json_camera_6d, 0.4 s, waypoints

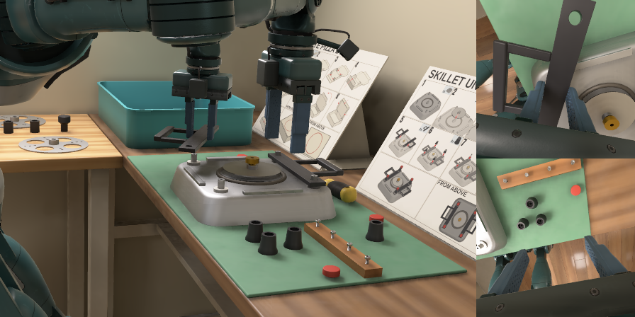R 68 -31 1071, -6 97 25, 36 26 -90, 80. L -76 -52 1458, -6 96 26, 98 10 -16, 31. Base. Camera 1241, 6 -97 -25
{"right": {"position": [0.068, -0.031, 1.071], "rotation": [0.932, -0.036, 0.361, 0.358, 0.259, -0.897], "gripper": 0.080}, "left": {"position": [-0.076, -0.052, 1.458], "rotation": [0.184, -0.248, 0.951, 0.981, 0.103, -0.163], "gripper": 0.031}, "base": [0.000, 0.000, 0.000]}

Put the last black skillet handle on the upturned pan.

{"right": {"position": [0.068, -0.032, 1.070], "rotation": [0.932, -0.036, 0.361, 0.358, 0.259, -0.897], "gripper": 0.080}, "left": {"position": [-0.057, -0.038, 1.363], "rotation": [-0.307, -0.262, 0.915, 0.950, -0.028, 0.311], "gripper": 0.000}, "base": [0.000, 0.000, 0.000]}
